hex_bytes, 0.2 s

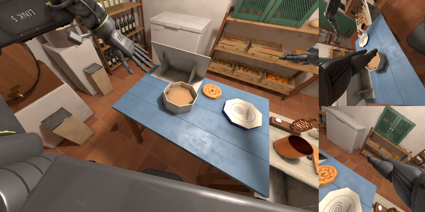R 566 297 409, -15 98 16, 50 -6 86, 41, tips 57 74 73, 29 122 78, 5 132 82, -19 122 82, -41 104 69. L -127 236 365, -18 94 29, -96 -23 14, 40, tips 58 -74 73, 28 -120 81, 5 -132 82, -19 -124 79, -41 -104 69. Base. Camera 599, 0 81 59, 100 0 0

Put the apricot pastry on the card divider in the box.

8008008008008008007D680080080080080080080080080080080080080080080080080080080080080082E800800800800800800800800800800800800800800800843734977
